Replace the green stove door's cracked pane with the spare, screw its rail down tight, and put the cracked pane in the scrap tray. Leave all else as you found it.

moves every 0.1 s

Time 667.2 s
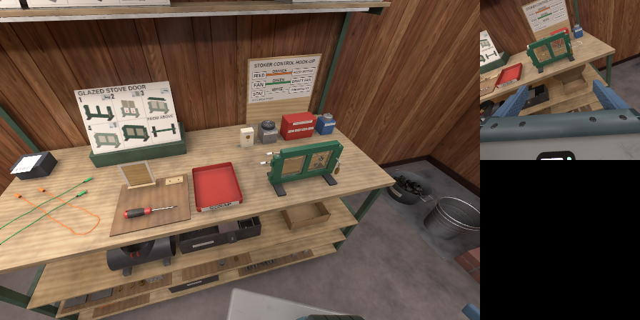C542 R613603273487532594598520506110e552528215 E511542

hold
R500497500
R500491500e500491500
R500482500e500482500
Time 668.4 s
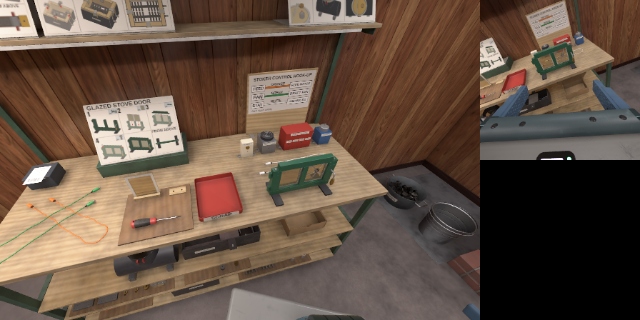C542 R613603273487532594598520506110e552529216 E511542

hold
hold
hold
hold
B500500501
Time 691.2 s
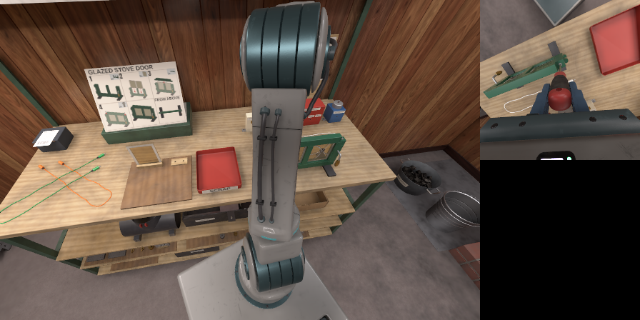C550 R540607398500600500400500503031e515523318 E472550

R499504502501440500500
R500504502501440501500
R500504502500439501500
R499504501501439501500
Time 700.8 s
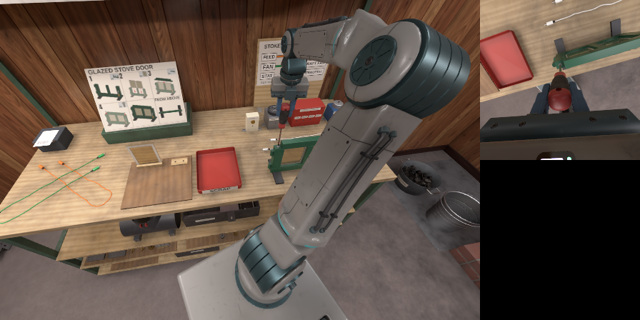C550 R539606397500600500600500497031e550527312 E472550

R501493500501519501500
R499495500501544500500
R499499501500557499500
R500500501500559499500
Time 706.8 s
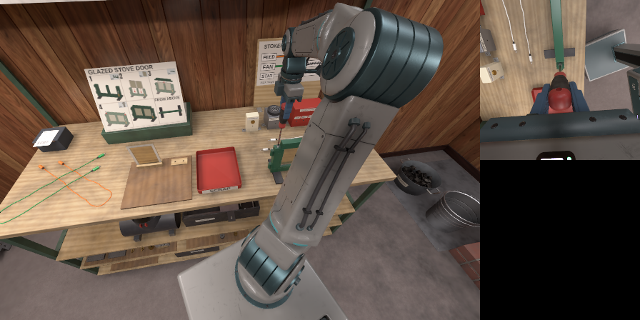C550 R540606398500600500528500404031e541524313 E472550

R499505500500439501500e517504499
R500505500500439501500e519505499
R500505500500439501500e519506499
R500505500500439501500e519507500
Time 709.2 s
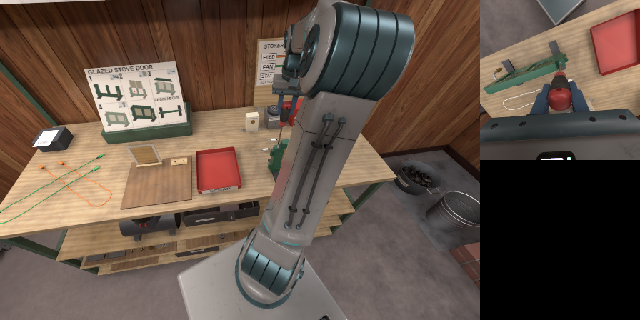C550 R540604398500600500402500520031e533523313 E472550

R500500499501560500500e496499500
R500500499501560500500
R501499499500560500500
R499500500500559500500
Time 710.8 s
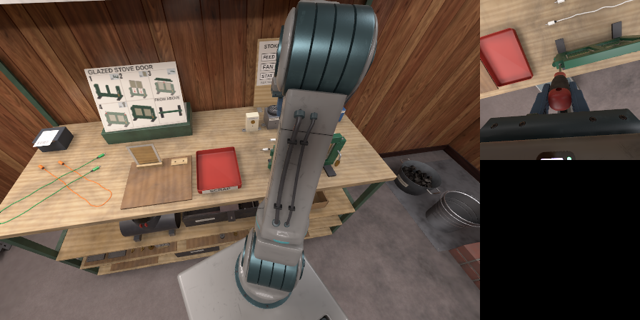C550 R540606398500600500600500500031e525522315 E472550

R500505500500500500500
hold
hold
R500505501500477500500
R500505501500453500500
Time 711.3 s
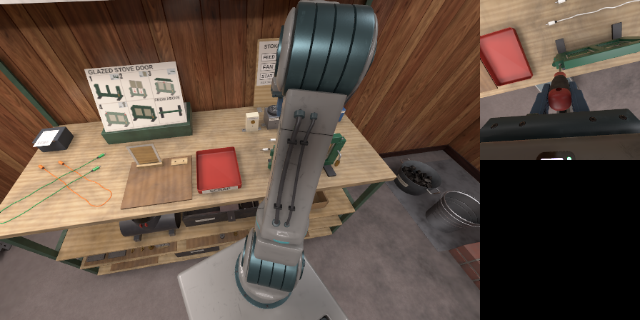C550 R540606398500600500600500509031e525522315 E472550

R501505500500440500500
R501505500500439500500e509501499
R501505500500439500500
R501505501500439500500
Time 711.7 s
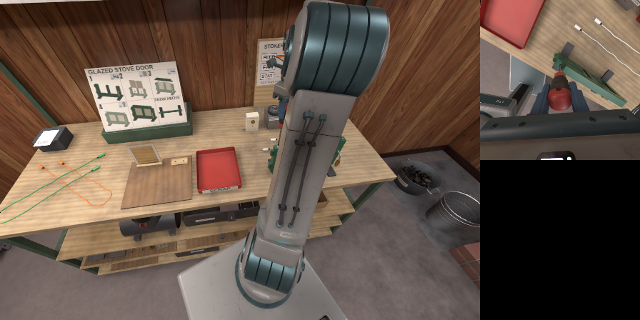C550 R540606398500600500561500579031e528522314 E472550

R501505501500439500500
R501505501500439500500
R501505501500439500500
R501505501500439500500
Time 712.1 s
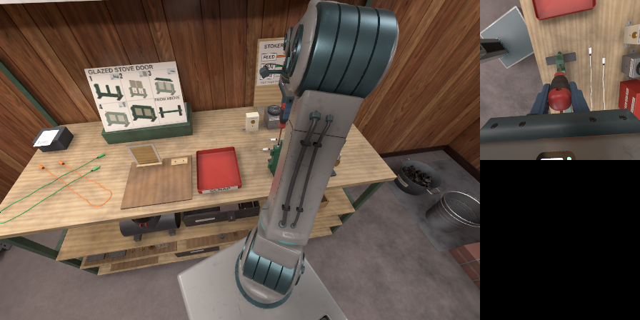C550 R540606397499600500482500598031e530522314 E472550

R501505501500439500500e509501499
R501505501500439500500e510501499
R501505502500439500500
R501505502501439500500
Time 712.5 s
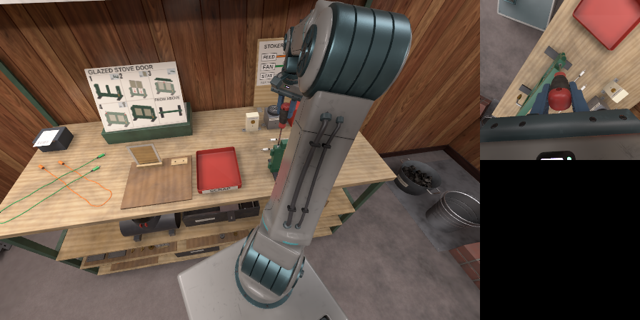C550 R540606398500600500415500552031e533523314 E472550

R501505502501439500500
R501505502501439500500
R500505502500439500500
R500505502501439500500e511502499
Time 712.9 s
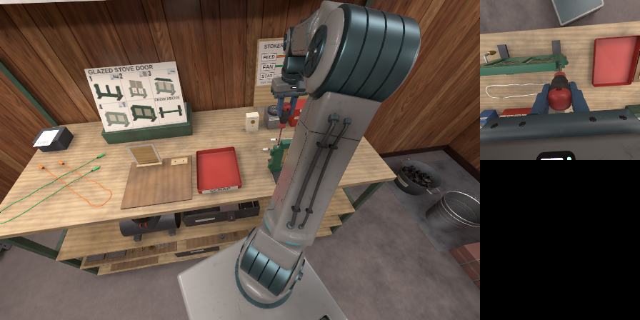C550 R540606398500600499404500472031e535523314 E472550

R500505502501439501500e513502498
R500505501501439501500e512502499
R500505502500439501500e511502499
R499505502500439500500e512503499
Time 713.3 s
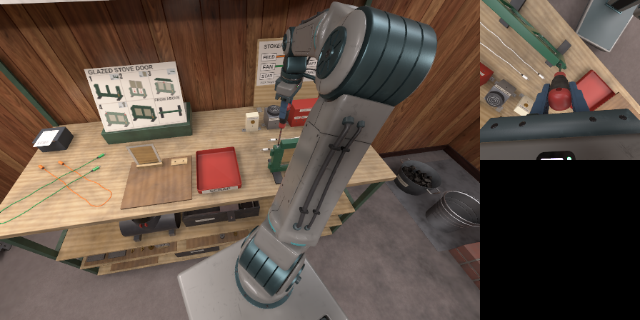C550 R540606398500600500457500410031e540524313 E472550

R500505501500439501500
R500505501500439501500
R500505500500439501500
R499505500500439501500
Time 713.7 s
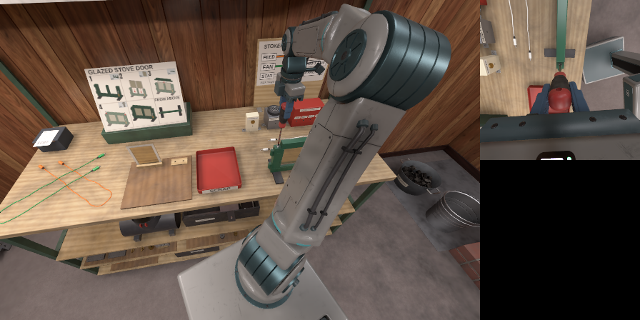C550 R540606398501600500538499408031e544525313 E472550

R500505500500439501500e519506499
R500505500500439501500
R500505500500439501500
R500504500500443501500
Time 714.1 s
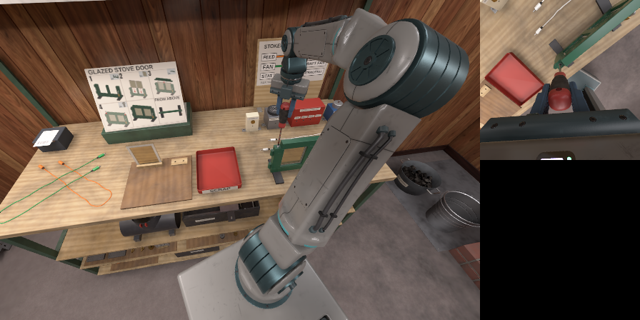C550 R540606398500600500594500466031e551528312 E472550

R500499500500462501500
R500494501500488501500
R500493501500520500500
R500495500500544499500
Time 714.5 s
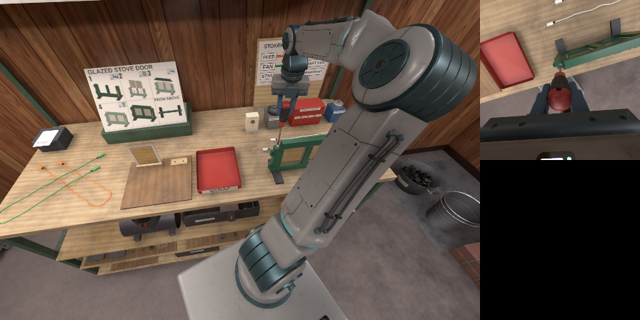C550 R540604397500600500599500487031e553528312 E472550

R500498500501556500500
R500500501501559500500e484494499
R501500500500560500500
R501500500500560499500
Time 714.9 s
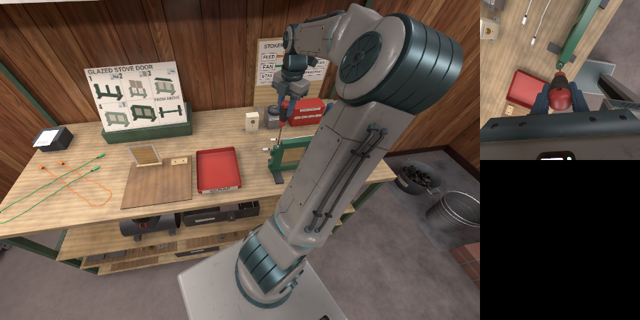C550 R540604398499600500559501419031e546526312 E472550

R500500500500560499500
R499499500500559499500
R500499500500559500500
R501500501501559500500e492498500
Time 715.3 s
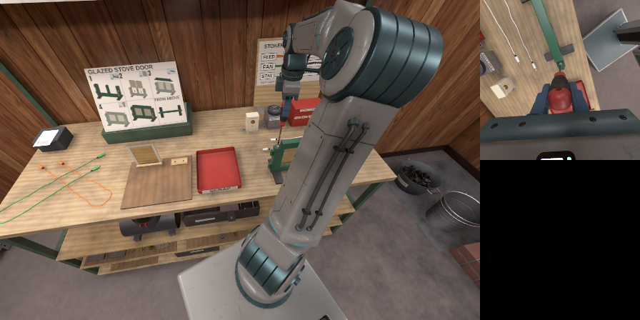C550 R540604398500600500480500402031e540524312 E472550

R501500500501560500500
R501500499500560500500
R500500500500560500500
R500500500500560499500
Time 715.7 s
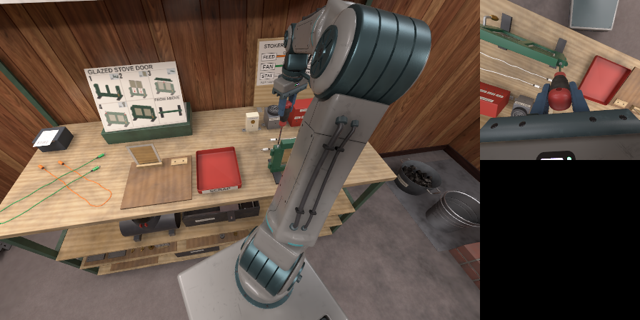C550 R540604398500600500414500450031e536523312 E472550

R500500499500560500500
R500500499500559500500
R500500500500559500500
R500500500500559499500e496499500
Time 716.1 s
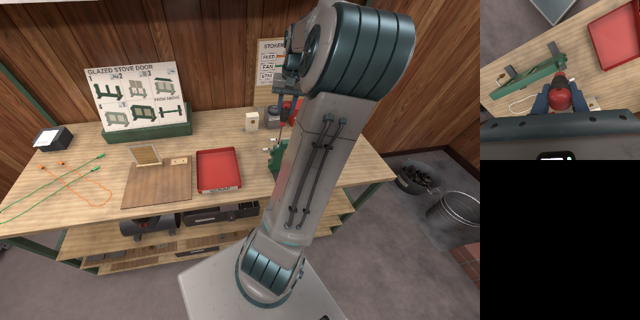C550 R540604398500600500405500530031e533523313 E472550

R500499500501560499500
R500499499501560500500
R499500500501560500500
R500500500500560500500
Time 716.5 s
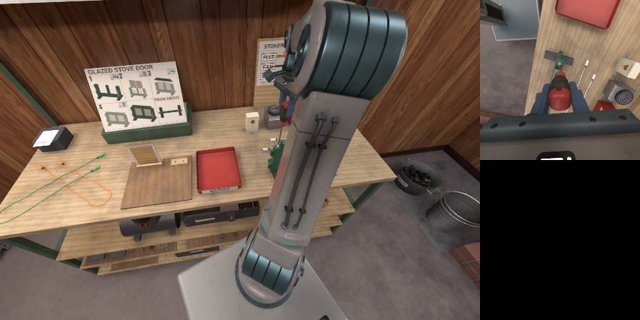C550 R540604398500600501459499591031e530522313 E472550

R500500500500560500500
R500500500500559500500
R499500500500559499500
R499500500500560499500e497500500
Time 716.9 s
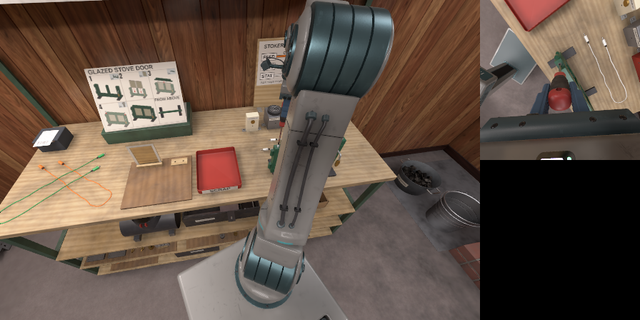C550 R540604398500600500540500592031e528522314 E472550

R500500500501560500500
R500500500501560500500
R500499500500560500500
R499500501500556499500
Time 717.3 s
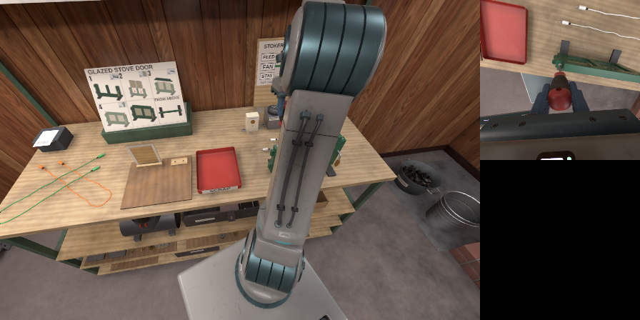C550 R540604398500600500595500531031e526522314 E472550

R500505500500536499500
R500510500500515500500
hold
R500505500
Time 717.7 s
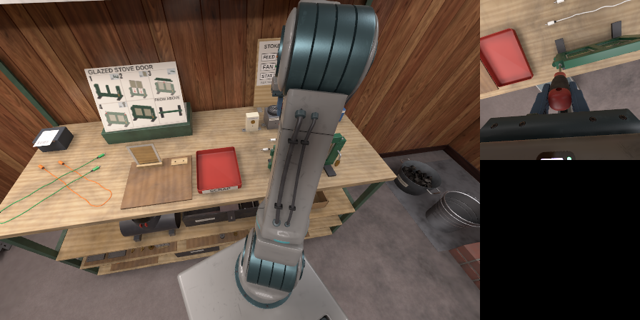C550 R540606398500600500600500499031e525522315 E472550

hold
hold
R500505501500476500500
R500505501500453500500
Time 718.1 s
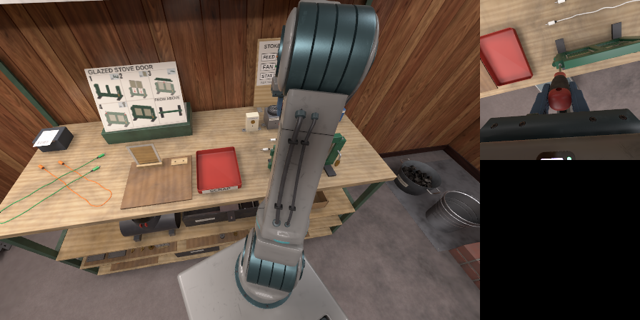C550 R540606398500600500600500509031e525522315 E472550

R500505500500441500500
R501505500500440501500e509500499
R501505500500440501500e510500499
R501505500500439500500e509501500
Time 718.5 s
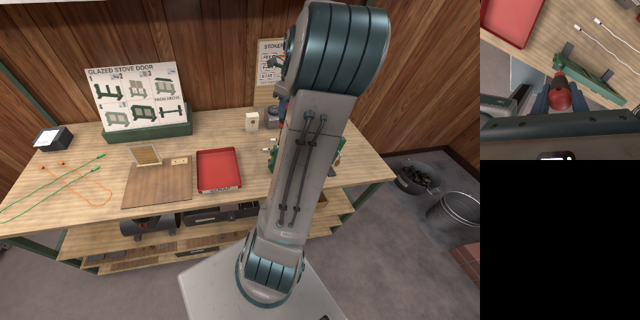C550 R540606398500600500562500579031e528522314 E472550

R501505500500439500500
R501505501500439500500
R501505501500440500500
R501504501500444500500
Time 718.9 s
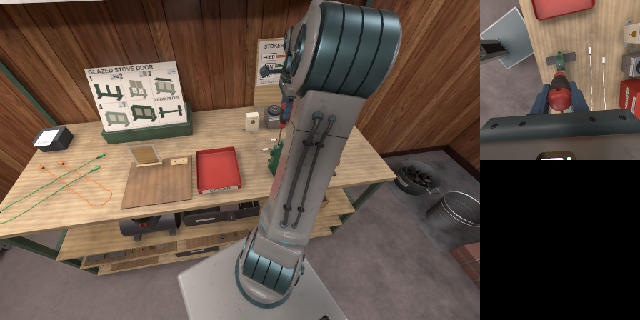C550 R540606398499600500483500599031e530523314 E472550

R501504501500463500500
R501504501501483500500
hold
R500504501501499499500
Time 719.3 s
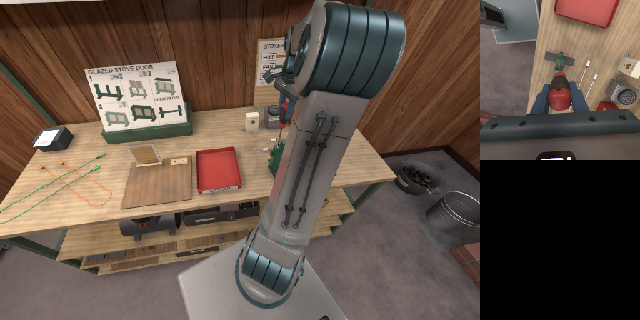C550 R540606398499600500452500588031e531523314 E472550

hold
hold
hold
R501498501
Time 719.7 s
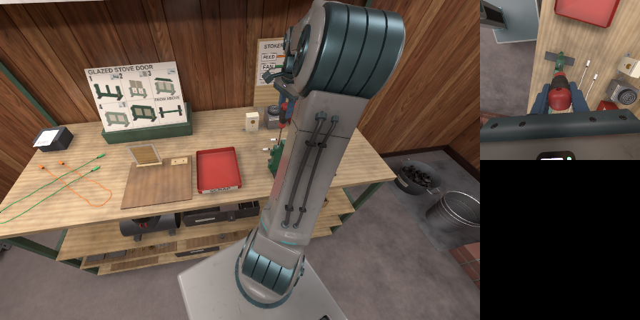C550 R540606398500600500452500588031e531523314 E472550

R502491501501502500500
R507477501501512500500
R515468502501525499500
R534471505500539500500
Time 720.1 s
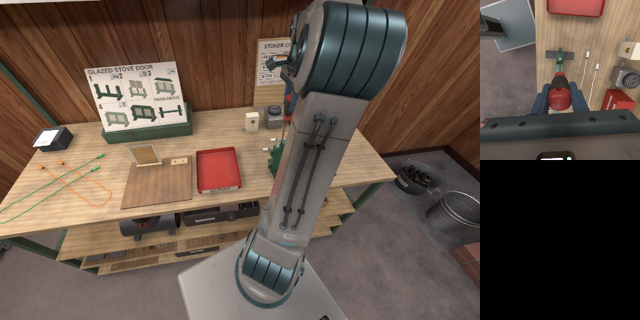C550 R544596398500600501474499597031e530522312 E472550

R553482509500549500500
R566492510500554500500e522511518
R568497510500554500500
R568499509500554499500
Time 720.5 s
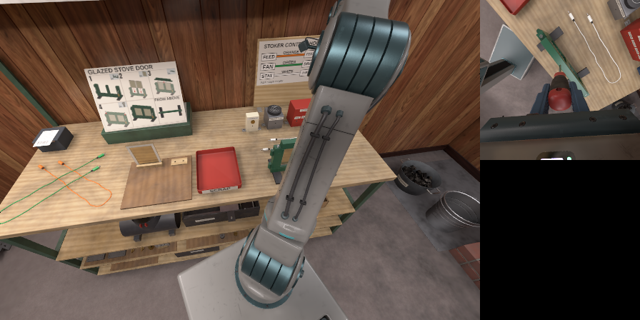C550 R570593402499600500547500588031e538526319 E472550

R568500511500554499500
R568500511500554499500
R568500510500554499500
R564503509501554499500
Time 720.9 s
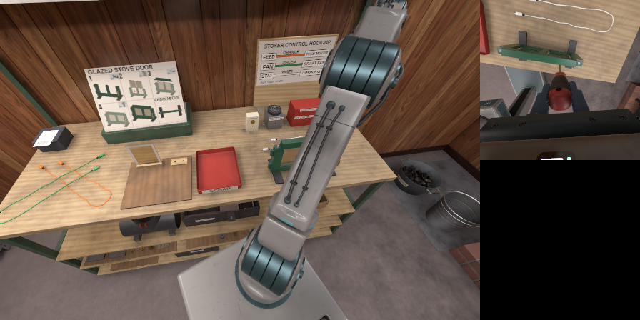C550 R598593406499600500595501532031e548536331 E472550

R556508509501555499500
R537516506500554499500e520525518
R518521503500551499500e508513510
R504515500500533499500e500502503
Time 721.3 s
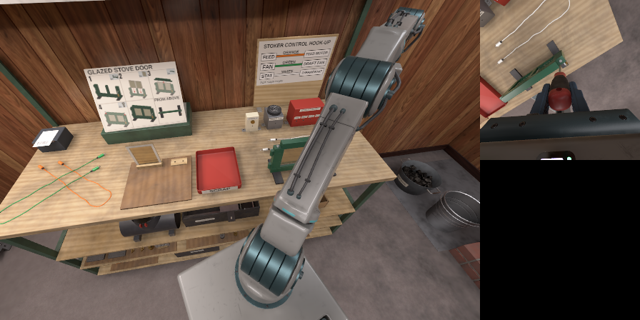C550 R611600408500600500592500460031e557547339 E472550

hold
R499500500500502500500
hold
hold
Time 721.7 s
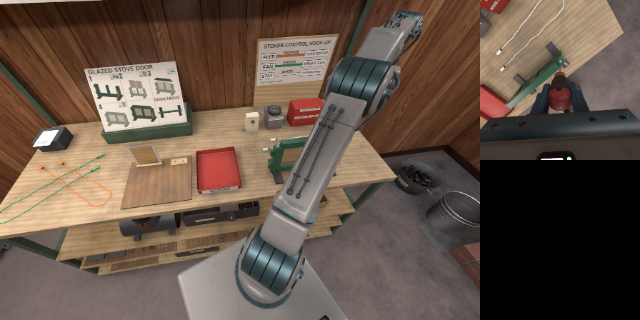C550 R611600408500600500590500456031e556547339 E472550

R502507502
R503514504
R503516504
R501513502
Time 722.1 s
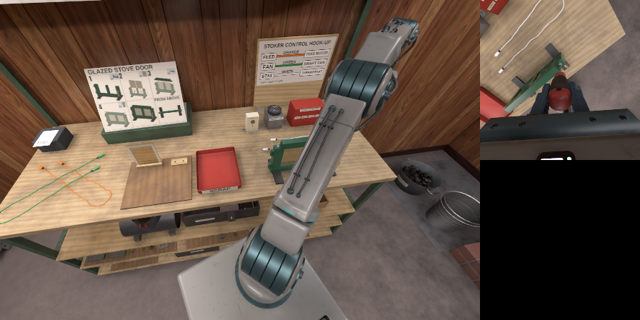C550 R612605410500600500590500456031e557548340 E472550

R500510500
R500509499500497500500
R499506500500477500500
R500506500500455501500
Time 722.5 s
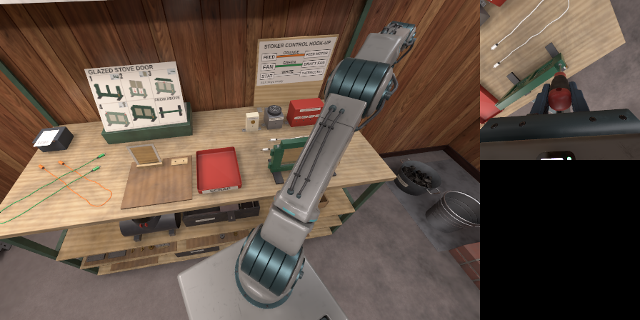C550 R612606410501600500597499475031e557548340 E472550

R500507500499443501500
R501506500499440501500
R500506500499439501500
R501505500499440501500
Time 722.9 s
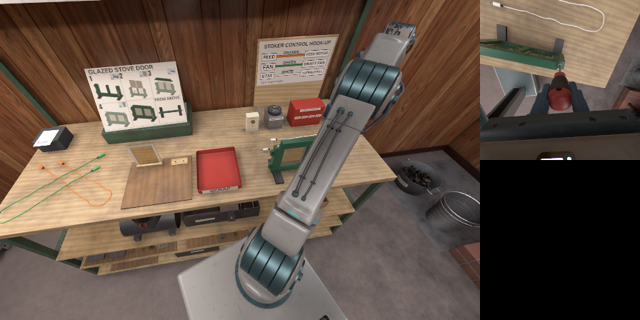C550 R612607410500600500584500554031e560548338 E472550

R501505500500440501500e511501493
R501505500500440501500e512501492
R501505500500439501500e511501493
R501505500500439500500e510501494
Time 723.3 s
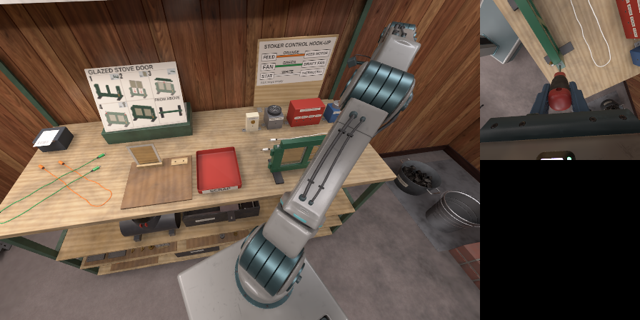C550 R612607409500600500516500599031e564548336 E472550

R501505501500439500500
R502505501500440500500
R502505501500440500500
R502505501500440500500
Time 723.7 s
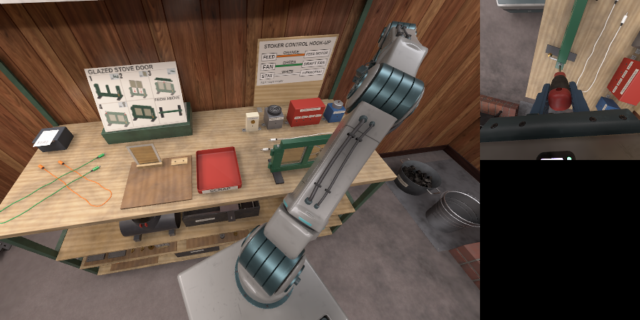C550 R612606409500600500438500578031e567549334 E472550

R501505502500439500500
R502505502500439500500
R501505502500439500500
R501505502501440501500e512503493
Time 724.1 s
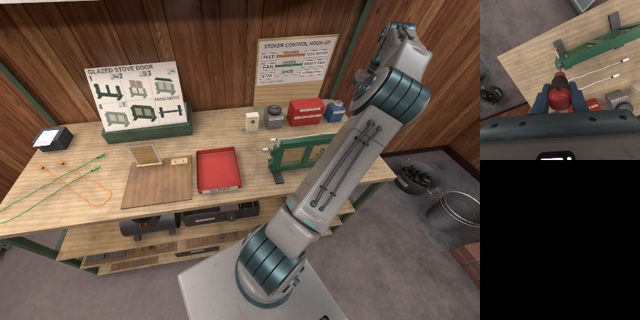C550 R612606410500600499400500506031e570550333 E472550

R501505502501440501500e512504493
R501505502501440501500e511504493
R500505502501439501500e509504494
R500505502501439500500e509503494
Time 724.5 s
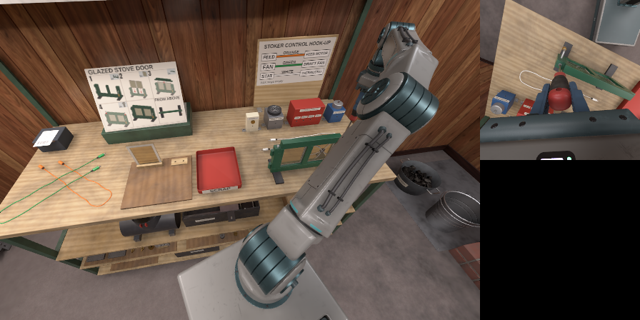C550 R612607410500600499429500430031e573552331 E472550

R500505502501439501500e510505494
R500505502501440501500e511505494
R500505502501440501500
R500505502501440501500
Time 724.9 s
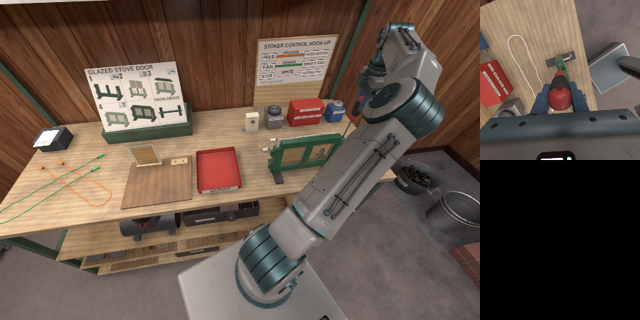C550 R612607410501600500504500400031e577554329 E472550

R500505502500439501500
R500505501500439501500
R500505501500439502500
R500505501500443502500
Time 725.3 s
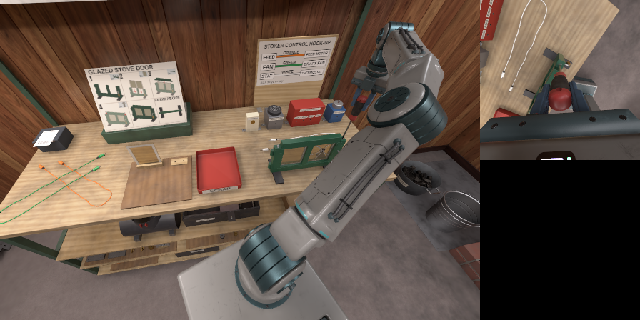C550 R612607410501600500577499437031e579556329 E472550

R500505501500463501500
R500505501501485501500
R501505500501497501500
R501505501
